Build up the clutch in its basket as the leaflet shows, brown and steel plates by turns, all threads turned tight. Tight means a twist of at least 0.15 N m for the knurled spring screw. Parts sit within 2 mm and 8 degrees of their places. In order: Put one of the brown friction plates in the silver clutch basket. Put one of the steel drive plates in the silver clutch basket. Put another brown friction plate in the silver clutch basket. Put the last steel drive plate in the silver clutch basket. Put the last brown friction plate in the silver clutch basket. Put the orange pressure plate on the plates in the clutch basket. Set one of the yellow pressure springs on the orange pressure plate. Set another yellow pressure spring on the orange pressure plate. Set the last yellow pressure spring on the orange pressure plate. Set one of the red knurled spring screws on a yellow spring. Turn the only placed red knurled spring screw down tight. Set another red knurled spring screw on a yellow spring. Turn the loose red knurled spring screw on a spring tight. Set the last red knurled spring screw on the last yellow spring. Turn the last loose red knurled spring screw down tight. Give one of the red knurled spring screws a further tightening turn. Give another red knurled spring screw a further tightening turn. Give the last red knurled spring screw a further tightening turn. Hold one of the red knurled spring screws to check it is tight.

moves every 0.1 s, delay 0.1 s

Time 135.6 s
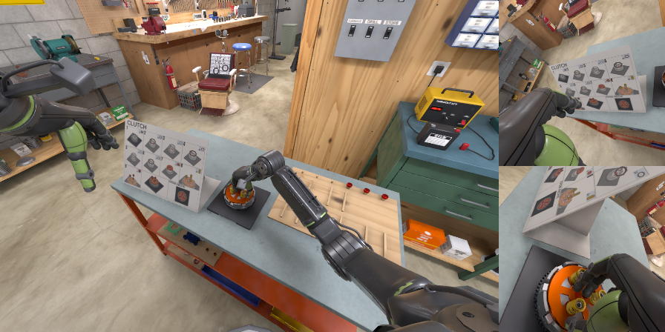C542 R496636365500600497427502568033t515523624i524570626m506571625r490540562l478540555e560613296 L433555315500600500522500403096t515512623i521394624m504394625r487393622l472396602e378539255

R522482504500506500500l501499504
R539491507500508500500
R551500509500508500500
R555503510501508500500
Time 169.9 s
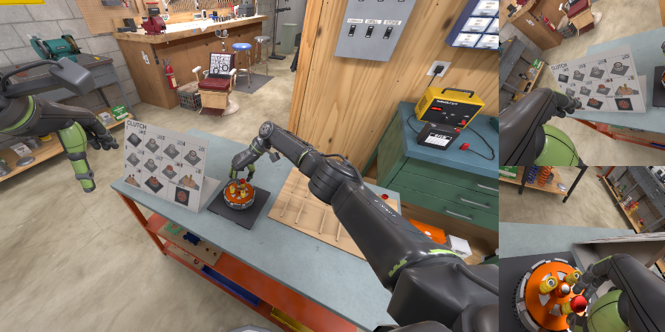C542 R496633378500600499403500475024t515528625i524566625m506566625r490540565l479539559e550576321 L433555315500600500522500403096t515512623i521394624m504394625r487393622l472396602e378539254

R501499499500505500500t500505500i500496500m500495500
R502499499500509500500t499500500i500494500m500501500
R502499499500518500500i500494500
R502498499501530500500t500503499i500499500m499497499
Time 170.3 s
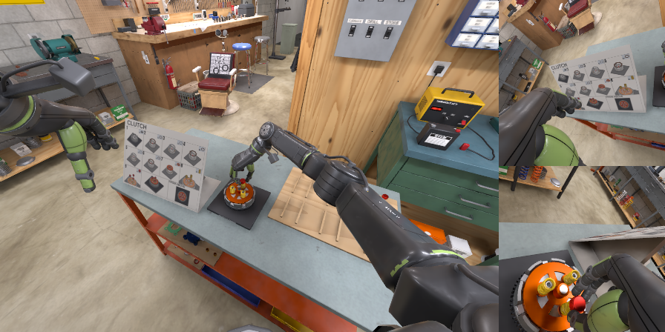C542 R496633378500600500402500482017t515531625i524563626m507564626r490540566l479539560e554578320 L433555315500600500522500403096t515512623i521394624m504394625r487393622l472396602e378539254

R502498499501538501500t502512497i499497498m499493498r500501498l500500499e543507493
R501498498501540502500t502518494i498493496m499490496r500500497l501500497
R501497498500539502500t502520493i498489496m500488495e524503494
R500497498500538502500r500500497
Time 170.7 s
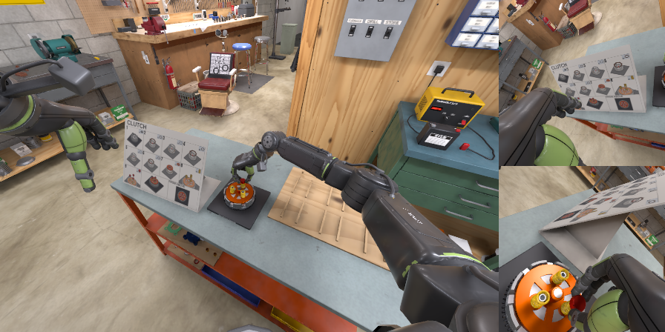C542 R497633378501600500405501532015t515533624i524562626m506563626r490540565l479539558e571581318 L433555315500600500522500403096t515512623i521394624m504394625r487393622l472396602e378539255

R499497498500538501500t501517494r500500497l501500497
R499497497499538500500r500500497
R499497497499541501500r500500497
R499498497500547501500r500500497l500500498
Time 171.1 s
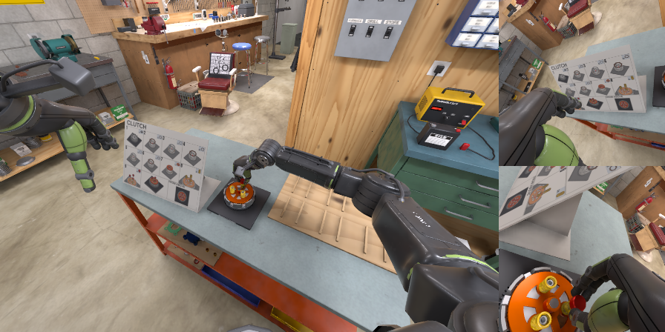C542 R497634377500600500437500578014t514534624i525562625m507564626r491540561l480539555e575582315 L433555315500600500522500403096t515512623i521394624m504394625r487393622l472396602e378539254

R499498497500553500500e467509503
R499498498499555500500
R499498498499556500500t503517494m499487495r499501498l500501499
R500498498499556500500e442500502
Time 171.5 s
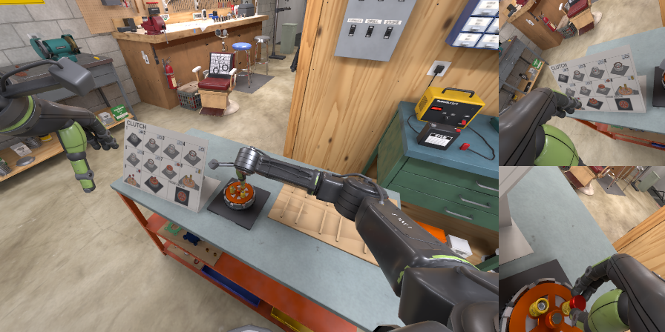C542 R496634377500600501506499600014t514534624i525562625m507564626r491540558l479539553e563587316 L433555315500600500522500403096t515512623i521394624m504394625r487393622l472396602e378539254

R500498498499552499500
R500498498498542499500r500501499l500501499
R501498498498530500500
R501498497499516500500
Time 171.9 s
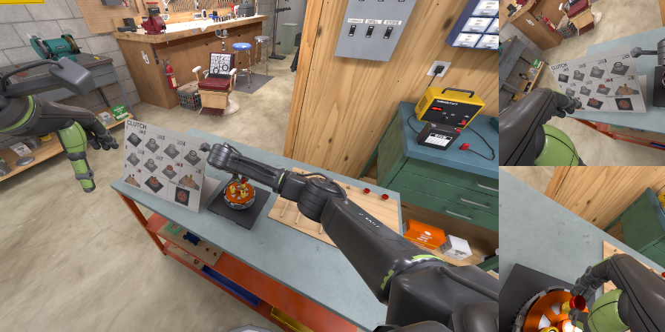C542 R496633378500600501571499570014t515534624i525562625m506563626r490541557l479540552e542586316 L433555315500600500522500403096t515512623i521394624m504394625r487393622l472396602e378539254

Rr500502499l500501499
hold
hold
R501498497499494500500t501512496i498493498m500492497
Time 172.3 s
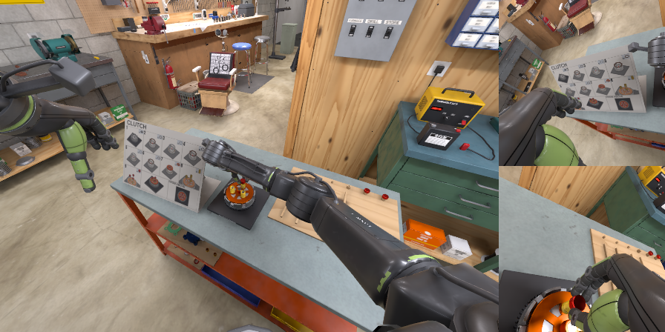C542 R496633378500600501581500559014t515534624i525562625m506563626r490542556l478541551e537585315 L433555315500600500522500403096t515512623i521394624m504394625r487393622l472396602e378539254

R501498497499486500500t500503499i500498499m500498499r500499500
R501497497500471500500t500498500i500501500m500502500e532504504
R501498497500457500500t499496500i500503500m500504500
R501498497500450500500t499496500i500503500m500504500
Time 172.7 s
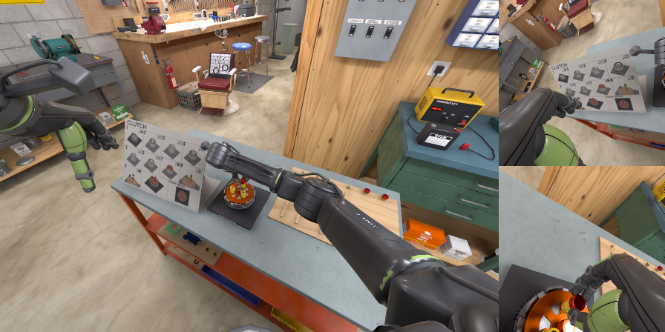C542 R496633378500600501565499576016t516533624i525563626m506564626r490542556l478542551e545586316 L433555315500600500522500403096t515512623i521394624m504394625r487393622l472396602e378539254

R501499497500449500500e549498500
R501499498500449500500
R502499499500449500500
R502499500500450501500
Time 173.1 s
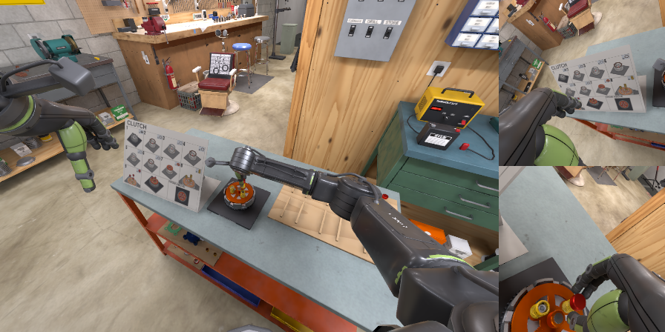C542 R496633377501600500496500600024t515529624i525567626m506569626r490542556l478542551e565586317 L433555315500600500522500403096t515512623i521394624m504394625r487393622l472396602e378539255

R502499501500452501500m500499499e522485501
R502498501501456501500
R502498502501461500500
R502499501500463500500t500499500i499500500m500499500r500498502l500499501
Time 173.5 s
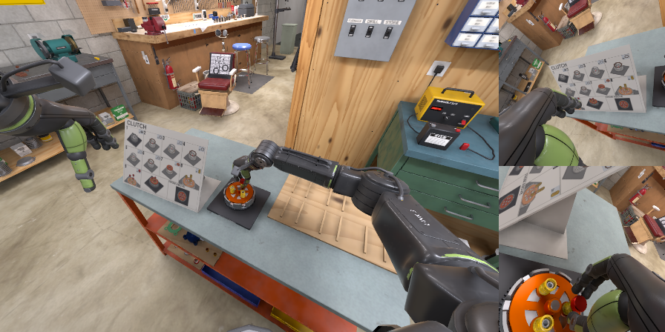C542 R496633377501600500432500573023t515529624i525566626m506568625r490542556l478542551e575581316 L433555315500600500522500403096t515512623i521394624m504394625r487393622l472396602e378539255

R501499501500463500500r500499506l501498505
R501500500500462500500r500500505l500499504
R501500500500464500500r500500504l501498504
R501499499500467500500r500500502l500499504
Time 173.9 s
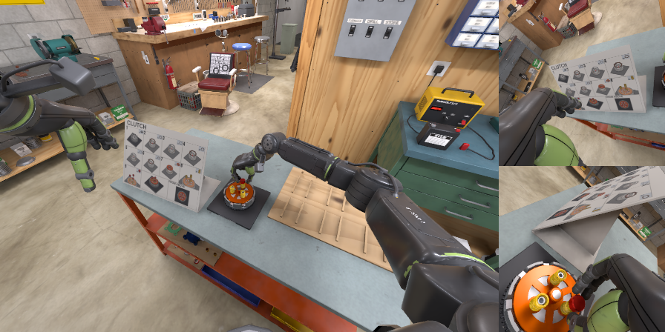C542 R496633378500600500403500526024t515528624i524567626m506567625r490541561l478540554e570580318 L433555315500600500522500403096t515512623i521394624m504394625r487393622l472396602e378539255

R501499498500469499500r500500502l501499504
R500499498500472499500r500500502l500501503
R500499498500483500500r500500502l500500502
R501499498501494500500r500500502l500500501
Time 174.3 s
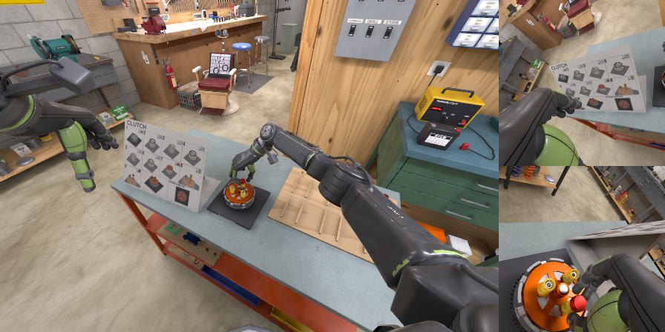C542 R496633378500600499402500481024t515528624i524567626m506567625r490541563l479539559e553577321 L433555315500600500522500403096t515512623i521394624m504394625r487393622l472396602e378539254

Rr500500502
hold
R502499499500500500500
hold
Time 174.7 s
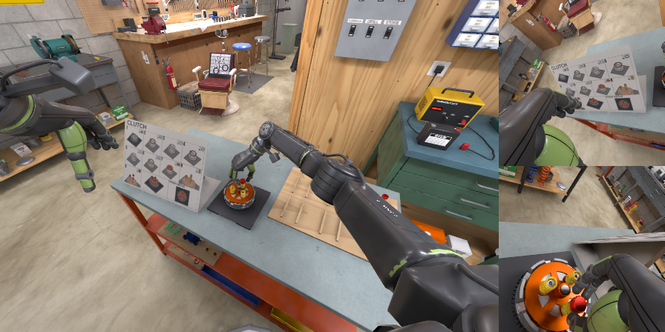C542 R496633378500600500403500475024t515528624i524567626m506567625r490540565l479539560e551576321 L433555315500600500522500403096t515512623i521394624m504394625r487393622l472396602e378539254

Rt500504500i500493500m500495500
R501498498500502500500
R501498498500505500500t500504500i500493499m500495500
R502499498500508500500t500499500m500499499
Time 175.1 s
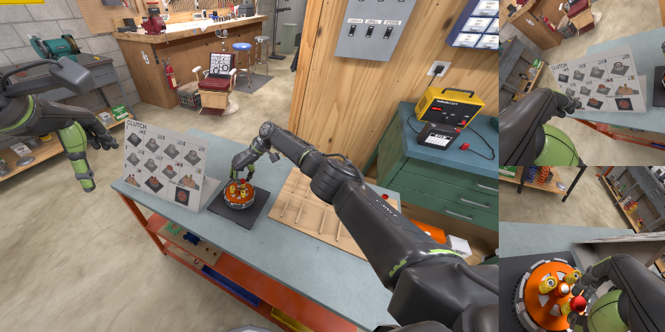C542 R496633378500600500403500476018t515530624i524562626m506564626r490540566l479539560e551576321 L433555315500600500522500403096t515512623i521394624m504394625r487393622l472396602e378539254

R502499499500517500500t501507498i499495498m500496498r500500499l500500499
R502498500501530500500t502515496i498493498m499493497r500500497l501500497e540508495
R502497500501538501500t502520493i498491497m499490496
R502497499501539501500i498490497r500500497
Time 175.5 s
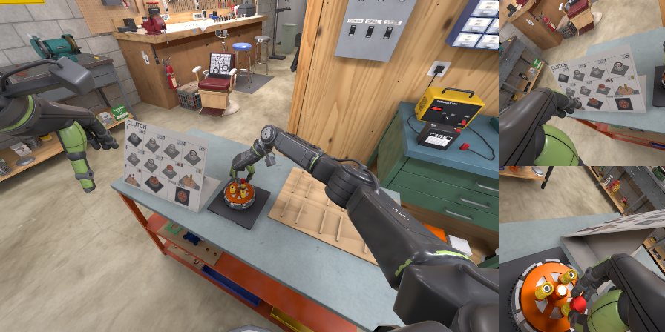C542 R496633378501600500400501502015t515531624i524560625m506563625r490540565l479539559e563579319 L433555315500600500522500403096t515512623i521394624m504394625r487393622l472396602e378539254

R501497499500538501500t501517494i498489496m500489496r500500497l501501497
R500497499500537502500
R500496498500537501500r499500497
R500497497500537500500r499500497l500500498
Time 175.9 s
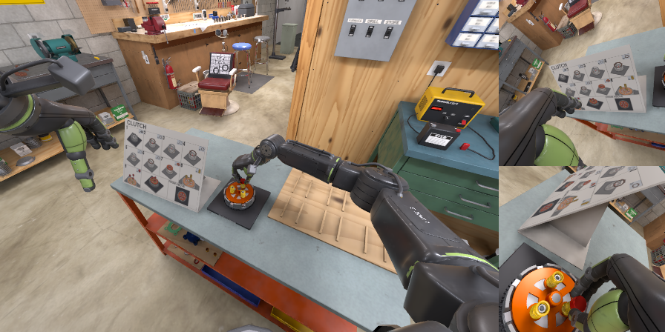C542 R496634377500600499417501555014t515533624i525560625m506563625r491540561l479540555e575579317 L433555315500600500522500403096t515512623i521394624m504394625r487393622l472396602e378539254

R500497497500538501500
R500497497500543501500m499488495r500501498l500500498
R500497497500549500500
R500497497499553500500
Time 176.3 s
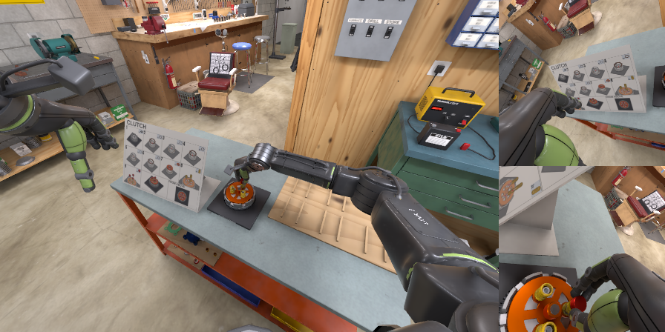C542 R496634377500600500461500592013t514533624i525560625m506564626r490540558l479540553e573581316 L433555315500600500522500403096t515512623i521394624m504394625r487393622l472396602e378539254

R500498498499555500500t503516494r500501499l500501499
R500498498499556499500e444502502
R500497497499555499500
R501497497499547499500r500501499l500501499
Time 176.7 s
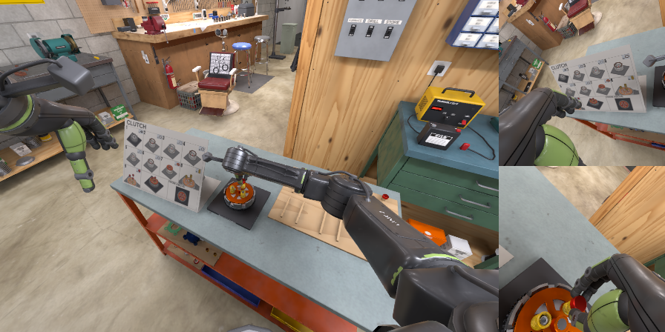C542 R496634378499600501538500592013t515533624i525560625m506563626r490542557l479541552e555585317 L433555315500600500522500403096t515512623i521394624m504394625r487393622l472396602e378539254

R501497497499536499500
R501497497499521500500
R501497496499508500500
hold
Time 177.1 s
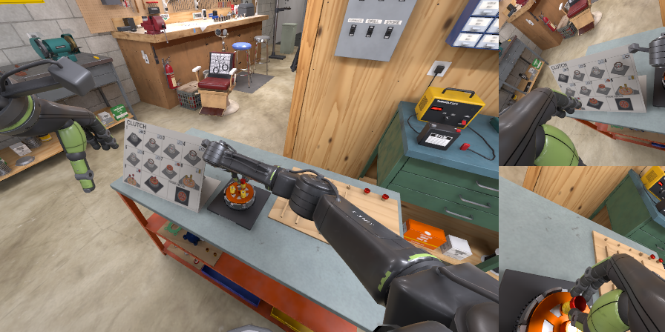C542 R496633378500600501580499560013t516533624i525560625m506563626r490542556l478542551e538584316 L433555315500600500522500403096t515512623i521394624m504394625r487393622l472396602e378539254

hold
R501497496499494500500t501514496i497491497m500490496
R501497496499486500500t500506498i499496499m500496498
R501497496499471500500t500499500i500501500m500501500e532502504
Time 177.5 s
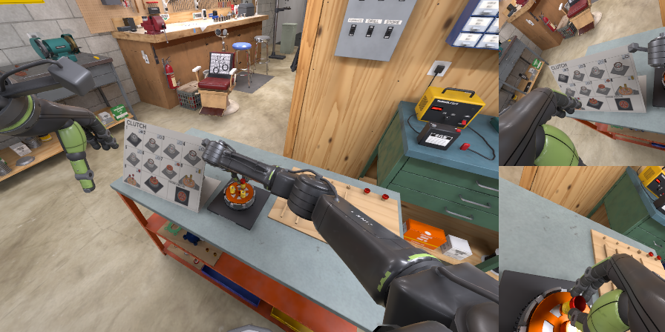C542 R496633378500600501579499562014t516533624i525560625m506563625r490542556l478542551e539584316 L433555315500600500522500403096t515512623i521394624m504394625r487393622l472396602e378539254

R500497496499456500500t499497500i501502500m500503500e546501505
R501498496500449500500t499496500i500503500m500504500e551500503
R501499497500448500500i500501499e549499499
R501500498500449500500t500499500
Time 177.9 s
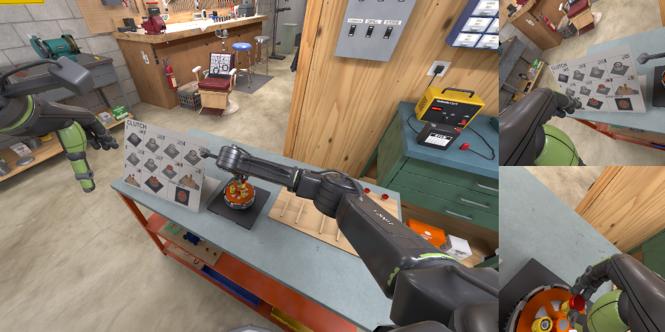C542 R496633377501600501534499594020t516530624i525564626m506566626r490542556l478542551e556585318 L433555315500600500522500403096t515512623i521394624m504394625r487393622l472396602e378539254

R502500499500450500500
R502499499500452500500
R502498500500454501500e522484501
R502498501500458501500
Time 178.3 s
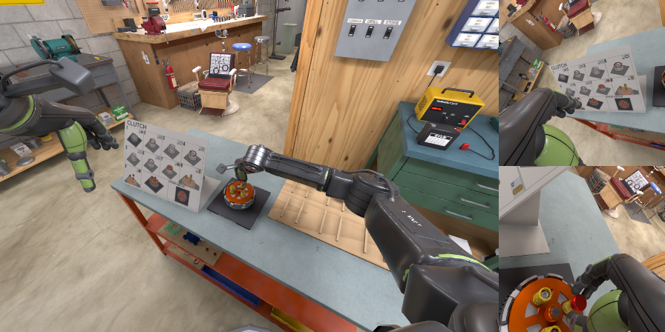C542 R496634377501600500461500592022t516529624i525564625m506568626r490542556l478542551e572583316 L433555315500600500522500403096t515512623i521394624m504394625r487393622l472396602e378539254

R502498502501462501500m500499499
R502499501501464500500t500499500i499502500m500498499r500499502l500499502
R502499501500464500500t499499500m500499500r500499504l500499503
R501499500500463499500m500499500r500497505l501498506
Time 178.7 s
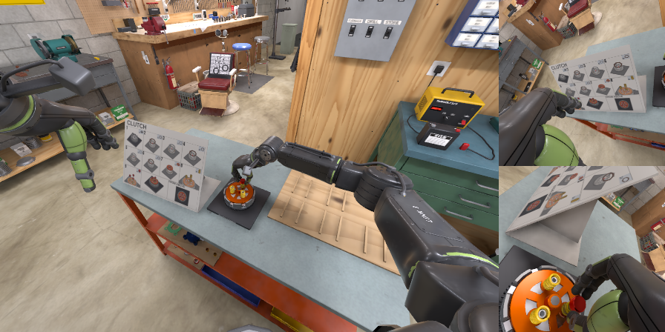C542 R497633377500600500416500555022t516529624i525565625m506567625r490542556l478541551e575578317 L433555315500600500522500403096t515512623i521394624m504394625r487393622l472396602e378539255

R501500500500463499500t499499500r500499506l500500504
R500500499500466500500l500500502
R500500499500469500500r500501503l500500502
R501500498500471499500r500500502
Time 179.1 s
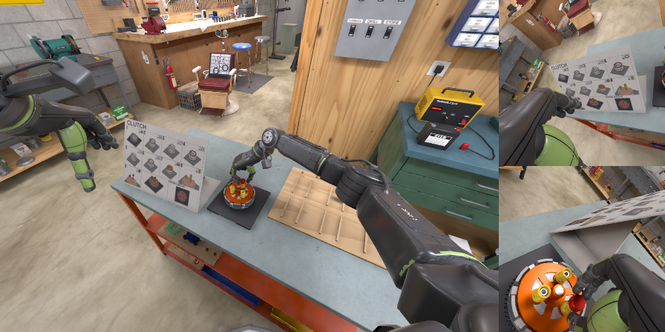C542 R496633378500600500400500505023t515528624i524566625m506566625r490540563l478540556e564579319 L433555315500600500522500403096t515512623i521394624m504394625r487393622l472396602e378539254

R501499498500479500500r500500502
Rl500500502
hold
hold
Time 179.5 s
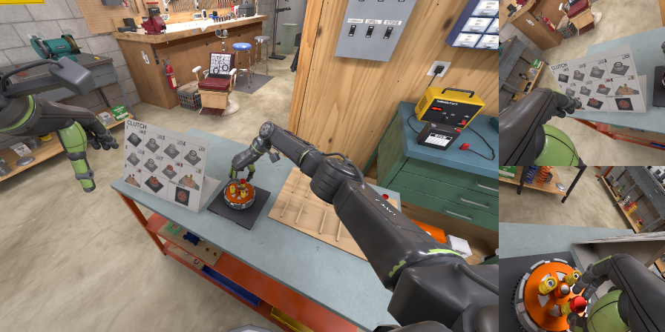C542 R496633378499600500403499475023t515528624i524566625m506566625r490540565l478540558e551575321 L433555315500600500522500403096t515512623i521394624m504394625r487393622l472396602e378539254

Rl501499501
Ri500498500m500498500
Rt500503500i500496500m500495500
R501498498500501500500i500496500
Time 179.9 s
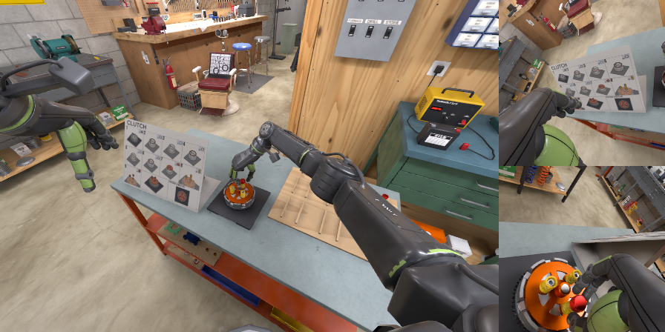C542 R496633378500600500403499476023t515528624i524565625m506566625r490540566l479539560e550575321 L433555315500600500522500403096t515512623i521394624m504394625r487393622l472396602e378539254

R501498498501505500500t500503501i500496500m500501500
R502499498501510500500t500503501i500495500m500501500
R502499499500520500500t500499500i499499500m500499499
R502498499500531500500t500506498i499497499m500494499r500500499l500500499e539506495
